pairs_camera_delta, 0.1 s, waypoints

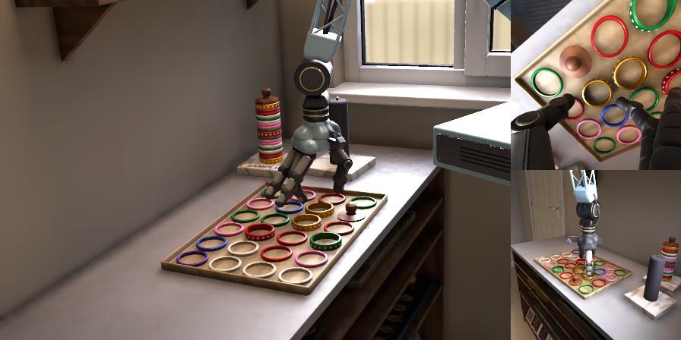R 154 47 1677, 8 94 33, -90 21 -39, 74, tips 0 -50 176, 30 122 160, 0 47 178, -30 120 161. Camera 671, -8 -94 -33

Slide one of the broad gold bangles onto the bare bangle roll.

position x=+0 y=+0 z=+0 rotation rx=-0.1 ry=-0.3 rz=+0.0 grip=+1 thumb thumb_x=+0 thumb_y=+0 thumb_z=+0 index index_x=+0 index_y=+3 index_z=-3 middle middle_x=+0 middle_y=+1 middle_z=+0 ring ring_x=+0 ring_y=+4 ring_z=-4
